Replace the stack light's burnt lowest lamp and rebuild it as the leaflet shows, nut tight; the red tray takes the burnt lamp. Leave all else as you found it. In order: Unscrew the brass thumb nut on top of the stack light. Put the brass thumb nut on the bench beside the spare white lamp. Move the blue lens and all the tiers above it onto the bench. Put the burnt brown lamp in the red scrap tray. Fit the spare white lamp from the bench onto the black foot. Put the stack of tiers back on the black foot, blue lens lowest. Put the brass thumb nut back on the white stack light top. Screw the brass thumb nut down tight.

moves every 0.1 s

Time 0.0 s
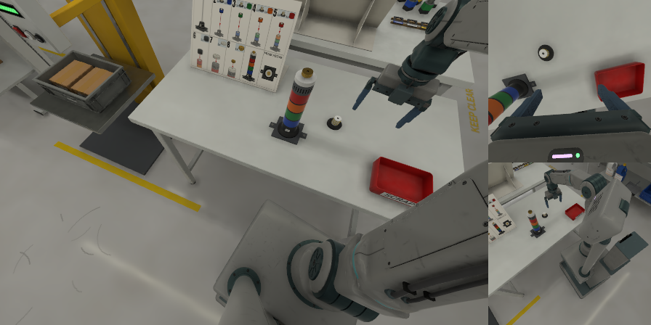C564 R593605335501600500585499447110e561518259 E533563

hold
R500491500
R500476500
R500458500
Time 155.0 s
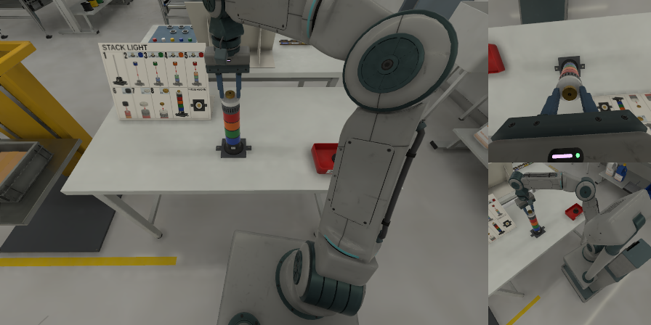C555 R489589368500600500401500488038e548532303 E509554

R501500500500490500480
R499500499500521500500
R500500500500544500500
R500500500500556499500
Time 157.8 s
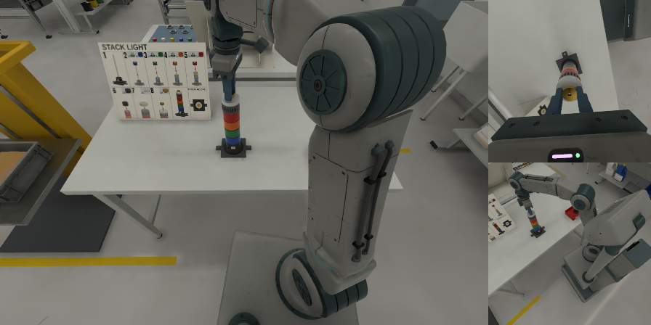C555 R489589368500600500467500406026e529526290 E509554

hold
R500499500500502500500
hold
R500499500500496500512
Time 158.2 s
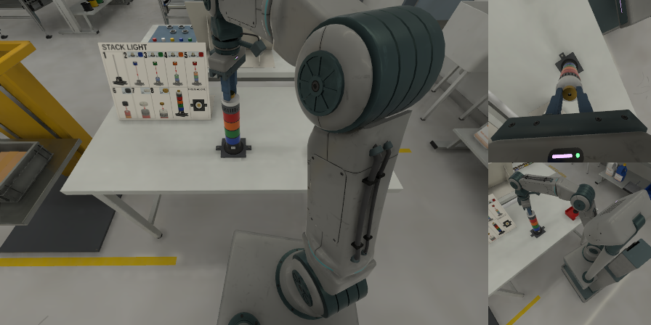C555 R489589368500600500456500410026e529526290 E509554

R500499500500477500500
R500500500500456500500e507500504
R500500500500445500500
R501500500500443500500
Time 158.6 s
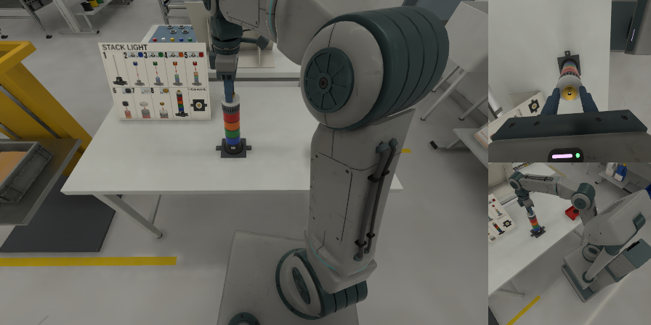C555 R489589368500600500507500400038e531527291 E509554

R500500500500442500500
R500500500500442500500
R500500500500442500500
R501500499500443500500
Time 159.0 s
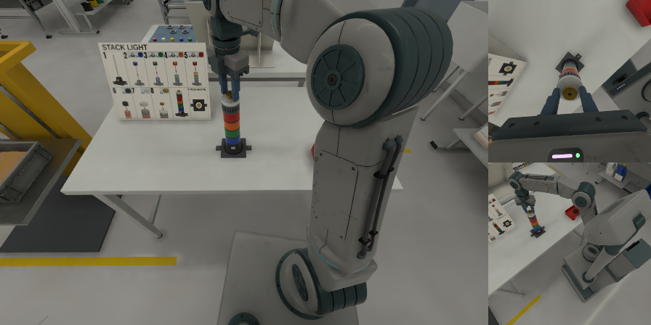C555 R489589368500600500578500438038e533527292 E509554

R501500500500443500500
R500500500500442500500
R500500500500442500500
R500500500500443500500
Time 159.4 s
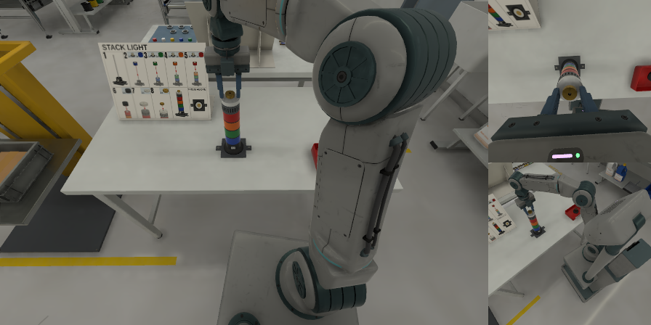C555 R489589368500600500599500516038e535527293 E509554

R500500500500443501500
R500500500500442501500
R501500500500442500500
R500500499501442500500
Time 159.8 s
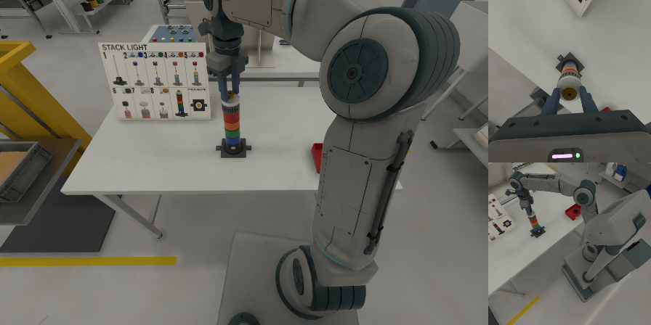C555 R489589368500600500563500577038e538528295 E509554

R500500500501443500500e510502505
R500500500500443500500
R501500500500443500500
R500500500500442500500
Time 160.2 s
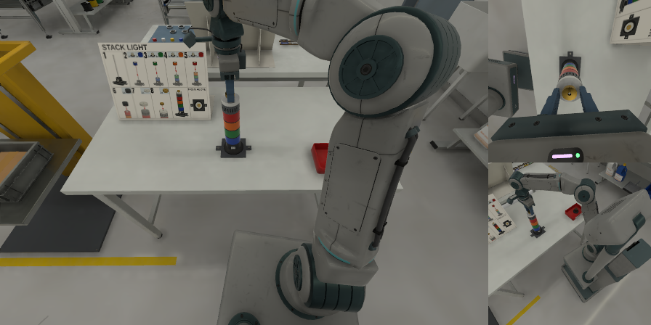C555 R489589368500600500476500597038e541528297 E509554

R500500499500442500500
R500501501500442500500
R500500500500443501500
R500499500500443501500
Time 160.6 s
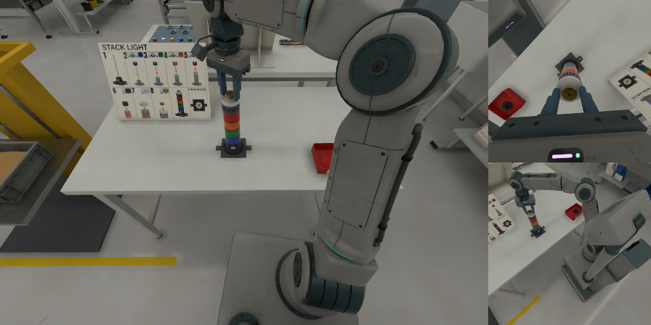C555 R489589368500600500412500548038e545530300 E509554

R500500500500443500500
R500501500501446500500
R501500500500465500500
R501500499500490500480
